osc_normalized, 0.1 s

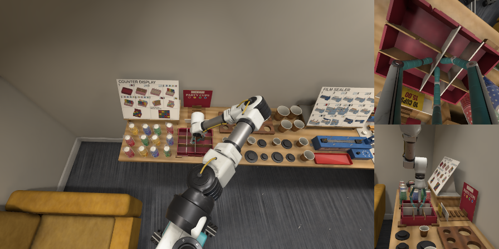R 240 -564 43, 1 1 -100, 88 48 2, 20, tips 0 -18 199, 14 9 199, -12 8 199. Base. Head -59 60. Camera 6 -70 1213, 26 -43 -86, -86 -52 0

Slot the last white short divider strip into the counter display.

[0.000, 0.000, 0.049, 0.000, 0.000, 0.000, 0.74, 0.000, 0.000, 0.000, 0.000, 0.000, 0.000, 0.000, 0.000, 0.000, 0.000, 0.000, 0.000, 0.000, 0.000]
